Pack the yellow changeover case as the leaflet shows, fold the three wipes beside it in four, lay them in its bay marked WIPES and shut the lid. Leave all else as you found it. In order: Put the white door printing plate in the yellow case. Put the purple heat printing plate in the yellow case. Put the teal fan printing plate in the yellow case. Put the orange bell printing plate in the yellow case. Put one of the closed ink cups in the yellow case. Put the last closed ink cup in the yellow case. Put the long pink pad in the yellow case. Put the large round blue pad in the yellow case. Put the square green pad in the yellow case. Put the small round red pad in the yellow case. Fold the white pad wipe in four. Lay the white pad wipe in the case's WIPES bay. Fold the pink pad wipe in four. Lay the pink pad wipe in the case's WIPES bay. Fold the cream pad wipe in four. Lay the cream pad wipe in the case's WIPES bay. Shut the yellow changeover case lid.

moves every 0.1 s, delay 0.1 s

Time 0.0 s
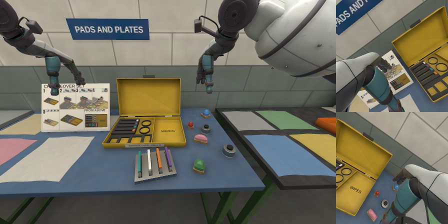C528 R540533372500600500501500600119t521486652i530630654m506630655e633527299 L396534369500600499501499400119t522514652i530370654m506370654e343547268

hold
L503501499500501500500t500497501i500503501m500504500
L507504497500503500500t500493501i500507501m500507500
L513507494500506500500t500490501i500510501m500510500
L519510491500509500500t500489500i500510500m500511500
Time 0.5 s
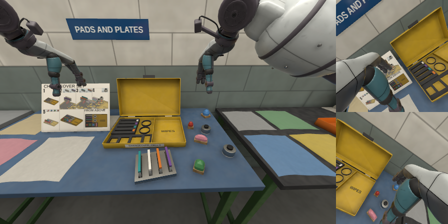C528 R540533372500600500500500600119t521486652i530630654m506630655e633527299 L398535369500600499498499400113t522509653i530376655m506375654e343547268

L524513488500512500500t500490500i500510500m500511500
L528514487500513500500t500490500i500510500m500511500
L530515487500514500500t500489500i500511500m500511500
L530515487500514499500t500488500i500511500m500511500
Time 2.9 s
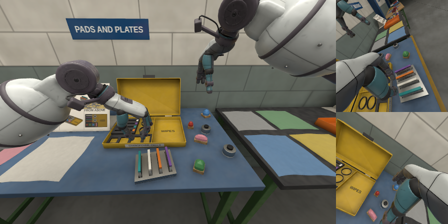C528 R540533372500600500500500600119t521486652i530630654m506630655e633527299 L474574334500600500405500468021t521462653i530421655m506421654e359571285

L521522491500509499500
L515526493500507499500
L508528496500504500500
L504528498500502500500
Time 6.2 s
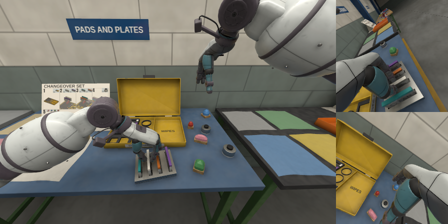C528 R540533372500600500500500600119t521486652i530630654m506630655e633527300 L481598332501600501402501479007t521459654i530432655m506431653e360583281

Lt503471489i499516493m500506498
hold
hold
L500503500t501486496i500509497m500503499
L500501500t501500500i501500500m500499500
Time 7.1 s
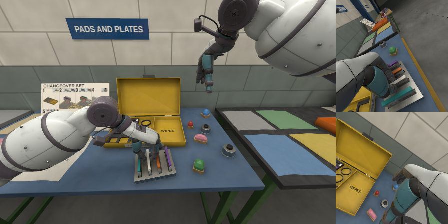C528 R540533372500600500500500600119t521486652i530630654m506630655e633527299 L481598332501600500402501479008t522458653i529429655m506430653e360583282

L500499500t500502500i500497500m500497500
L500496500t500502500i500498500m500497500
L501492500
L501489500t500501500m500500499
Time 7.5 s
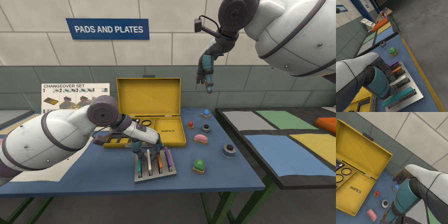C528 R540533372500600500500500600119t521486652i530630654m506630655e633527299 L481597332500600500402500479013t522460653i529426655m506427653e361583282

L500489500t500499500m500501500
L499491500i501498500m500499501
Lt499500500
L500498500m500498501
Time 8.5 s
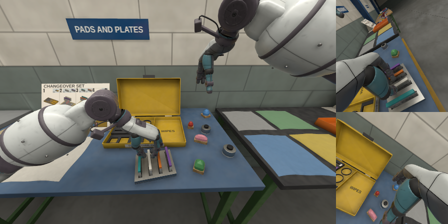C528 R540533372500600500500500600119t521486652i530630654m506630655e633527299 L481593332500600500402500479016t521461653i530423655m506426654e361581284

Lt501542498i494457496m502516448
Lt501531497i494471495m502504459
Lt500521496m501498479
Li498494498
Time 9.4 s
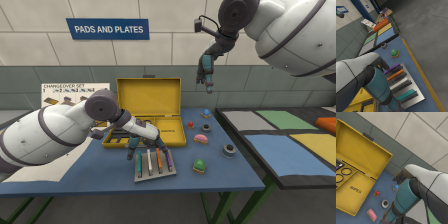C528 R540533372500600500500500600119t521486652i530630654m506630655e633527299 L481593332500600500402500479086t521514652i522370653m509446593e361581284

Lt500492502i500508502
Lt500490501i500510501
Lt500489500i500510500
Lt500490500i500510500
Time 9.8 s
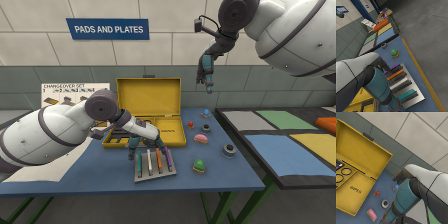C528 R540533372500600500500500600119t521486652i530630654m506630655e633527299 L481593332500600500402500479070t521504654i522381655m509446593e361581284

Lt500491500i500510500
Lt500490500i500510500
Lt500490500i500511500
Lt500490500i500511500
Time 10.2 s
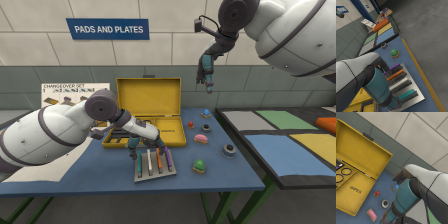C528 R540533372500600500500500600119t521486652i530630654m506630655e633527299 L481593332500600500402500479052t521492654i522394655m509446593e361581284

Lt500491500i500511500
Lt500491500i500511500
Lt500491500i501511500
Lt500491500i501511500
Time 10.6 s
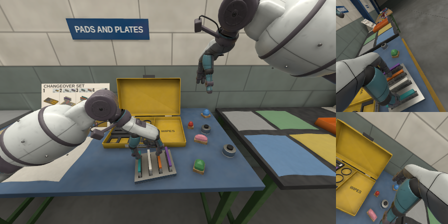C528 R540533372500600500500500600119t521486652i530630654m506630655e633527299 L481593332500600500402500479036t521482654i522406655m509446593e361581284

Lt500490500i501511500
Lt500490500i501511500
Lt500489500i500505500
Lt500489500i501505500
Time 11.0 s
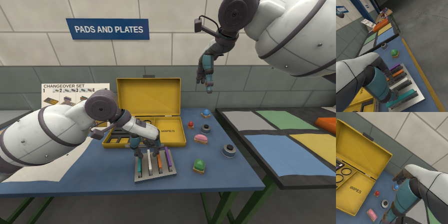C528 R540533372500600500500500600119t521486652i530630654m506630655e633527299 L481593332500600500402500479018t521471654i523420655m509446593e361581284

Lt500494498i501507498m500500499
Lt500499500i500501500m500499500
Lt500499500i500499500
Lt500495499i500503499m500500499
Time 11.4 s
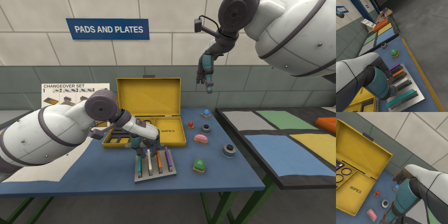C528 R540533372500600500500500600119t521486652i530630654m506630655e633527299 L481593332500600500402500479005t522462653i524426654m509446593e361581284

Lt501485496i502513496m500501496
Lt500499500i500499500m500501500
Lt500497499i500501500m500500499
Lt499507502i498492503m500500502
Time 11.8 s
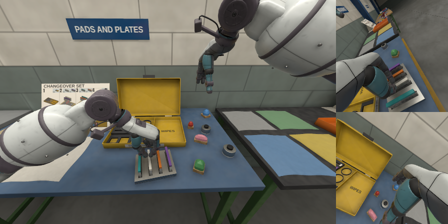C528 R540533372500600500500500600119t521486652i530630654m506630655e633527299 L481593332500600500402500479000t522453651i525432652m509446591e361581284

hold
hold
hold
Li500499500
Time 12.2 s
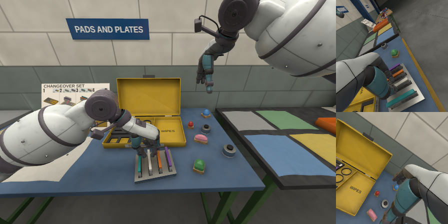C528 R540533372500600500500500600119t521486652i530630654m506630655e633527299 L481593332500600500402500479004t521459653i524425655m509446592e361581284

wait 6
L500502500
L500504500
L500506500
L500507500
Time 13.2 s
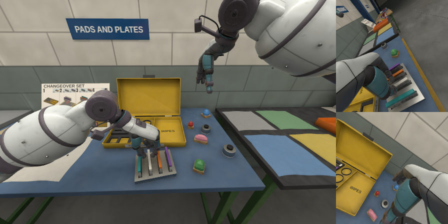C528 R540533372500600500500500600119t521486652i530630654m506630655e633527299 L481594332500600500402500479004t521460653i524424655m509446592e361581283

L500509500500499500500
L500509500
L500509501
L501508501
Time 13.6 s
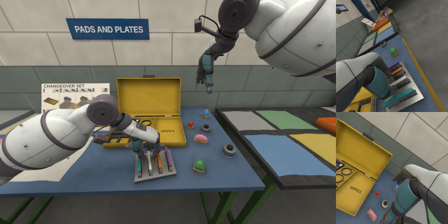C528 R540533372500600500500500600119t521486652i530630654m506630655e633527299 L481597332500600500402500478004t521460653i524424655m509446592e361583282

L501506500500499500500
L500504500
hold
L500501500
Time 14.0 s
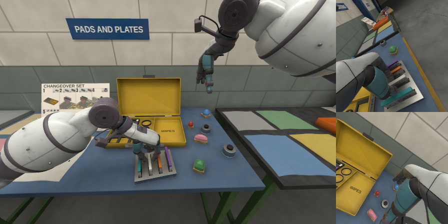C528 R540533372500600500500500600119t521486652i530630654m506630655e633527299 L481600332500600500403500477004t521460653i524424655m509446592e361584281

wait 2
Lt500497500i500504500
Lt500496500i500506500
Lt501496500i501506500
Lt500496500i501506500
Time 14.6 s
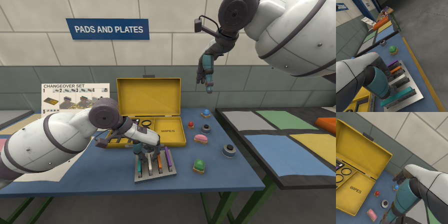C528 R540533372500600500500500600119t521486652i530630654m506630655e633527299 L481600332500600500403500477001t521458653i524427655m509446592e361584281

Lt501497499i501506498
Lt501487496i502515495m500500497
Lt502477491i504523489m500501496
Lt503474490i505525489
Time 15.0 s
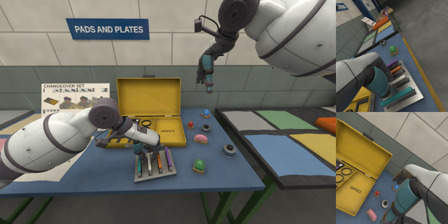C528 R540533372500600500500500600119t521486652i530630654m506630655e633527299 L481600332500600500403500477000t521456653i524430655m509446592e361584281

Lt503474490i505526489m500500496
Lm500500496
Li505526489m500500496
Lm500500496
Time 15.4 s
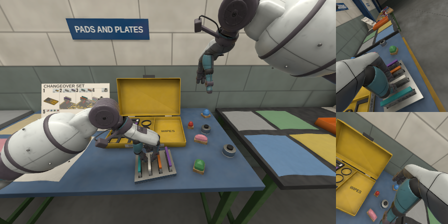C528 R540533372500600500500500600119t521486652i530630654m506630655e633527299 L481600332500600500403500477000t521455653i524431655m509446586e361584281

hold
L500499500m500500496
L500496500
L500492500
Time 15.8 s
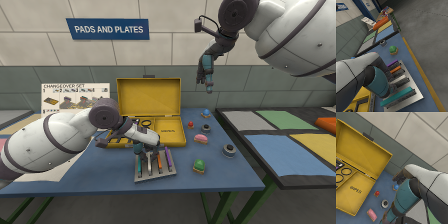C528 R540533372500600500500500600119t521486652i530630654m506630655e633527299 L481600332500600500403500477000t521455653i524431655m509446582e361584281

L500487500m500499498
L500483499e500490505
L500480499e500488506
L500479500m500498499
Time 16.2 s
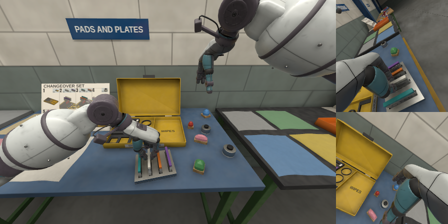C528 R540533372500600500500500600119t521486652i530630654m506630655e633527299 L481596332500600500403500477000t520455653i524431655m509446579e361582283

L500480500
L500481500
L500483500
L500486500t507475491
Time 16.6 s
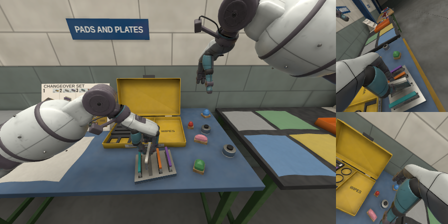C528 R540533372500600500500500600119t521486652i530630654m506630655e633527299 L481588332500600500403500477000t519454652i524431655m509444578e362578285

L500490500
L500493500
hold
hold
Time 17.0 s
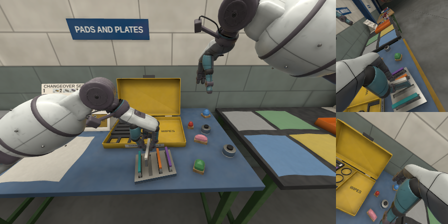C528 R540533372500600500500500600119t521486652i530630654m506630655e633527299 L481583332500600500403500477000t520454653i524431655m509444578e362576287

hold
L497499505500498500500
L494499510500495500500
L490499517500491500500
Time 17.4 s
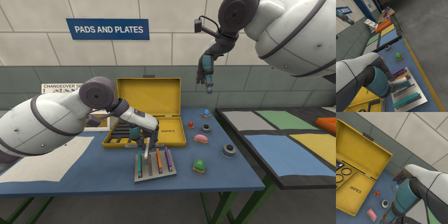C528 R540533372500600500500500600119t521486652i530630654m506630655e633527299 L480583333500600500403500475000t520454653i524431655m509444578e362576287

L486499523501487499500
L483499528501485499500
L482500530501484500500t507475490i505525489
L482500531501483500500
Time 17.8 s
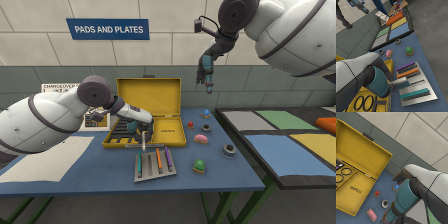C528 R540533372500600500500500600119t521486652i530630654m506630655e633527299 L474583344501600500410501457000t520454653i524431655m509444578e360576285

L481499531501482500500e494494496
L481499531501482500500e494494496
L481499532501483499500
L482499532501483499500
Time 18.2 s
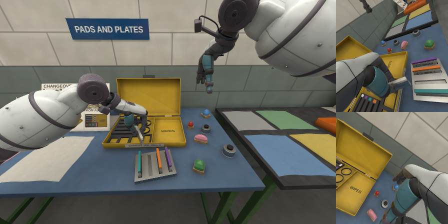C528 R540533372500600500500500600119t521486652i530630654m506630655e633527299 L465583359501600501425501433000t520454652i524431655m509444578e358574283

L481500531502483500500
L482500531502483500500
L482500531501482500500
L482499532501482500500
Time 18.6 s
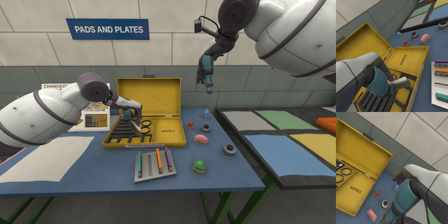C528 R540533372500600500500500600119t521486652i530630654m506630655e633527299 L457584372502600502445502417000t520454652i524431655m509444578e359574284

L481499532501483500500t508475490
L481500531501483500500
L482500531502483500500e506496508
L482499532502483500500e507496509
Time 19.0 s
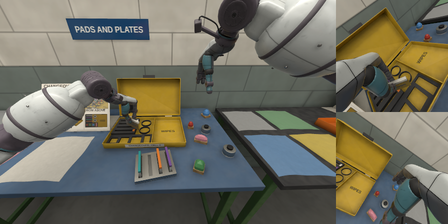C528 R540533372500600500500500600119t521486652i530630654m506630655e633527299 L449584386501600503467503406000t521454653i524431655m509444578e361573287

L482498532501482500500e509497511
L482499531501482501500e510498512
L482500531502483501500e511498512
L482499532502483500500e511497512
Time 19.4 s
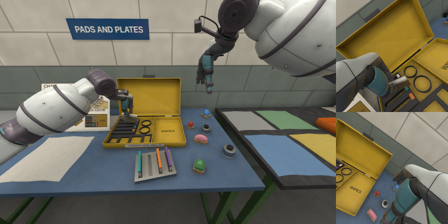C528 R540533372500600500500500600119t521486652i530630654m506630655e633527299 L441584399501600504492504400000t521454653i524431655m509444578e365572292

L482499531501483500500
L483502529501484500500
L485505527501485501500
L490511519501489501500
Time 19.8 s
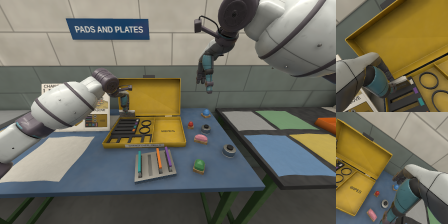C528 R540533372500600500500500600119t521486652i530630654m506630655e633527299 L434585410501600504513504401000t521454653i524431655m509444578e369571296

L494516511501494501500
L498517504501497501500
L499512501
L500505500
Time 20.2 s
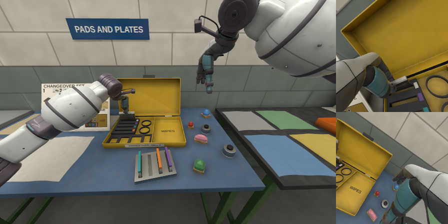C528 R540533372500600500500500600119t521486652i530630654m506630655e633527299 L432592415499600505522505402000t521454653i524431655m509444578e372574298

L500501500
hold
hold
L500499500500501499500
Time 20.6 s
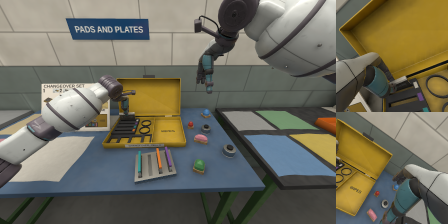C528 R540533372500600500500500600119t521486652i530630654m506630655e633527299 L432593415499600505522505403000t521454653i524431655m509444578e372575298

L500500499500502499500
L500501499500503499500
L500502499500504500500
L500502500500504499500
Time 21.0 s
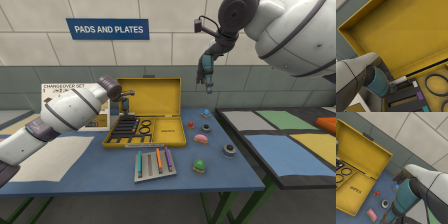C528 R540533372500600500500500600119t521486652i530630654m506630655e633527299 L432593415500600505518505402000t521454653i524431655m509444578e372575297

L501502499500504499500
L501501499500504499500
L500500500
hold
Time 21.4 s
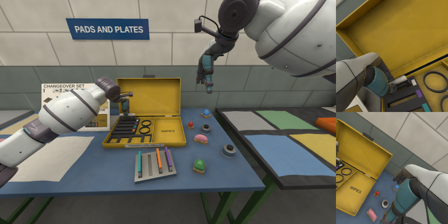C528 R540533372500600500500500600119t521486652i530630654m506630655e633527299 L432594415502600505513505401000t521454653i524431655m509444578e371576296

L500500499500501500500
hold
hold
L500499500
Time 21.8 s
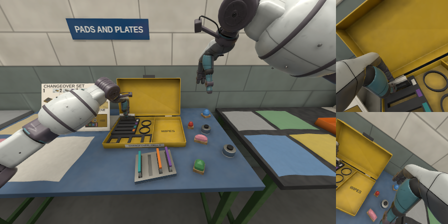C528 R540533372500600500500500600119t521486652i530630654m506630655e633527299 L432595415502600505512505401000t521454653i524431655m509444578e370576295

L500500500
L500502500
L500504500
L500505500
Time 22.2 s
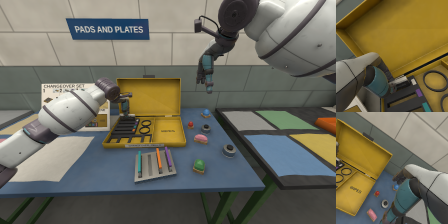C528 R540533372500600500500500600119t521486652i530630654m506630655e633527299 L432595415502600505512505401000t521454653i524431655m509444578e370576295

L500505501
L500504500e499499500
L501504500e499499499
L500504500500500500500e500500500
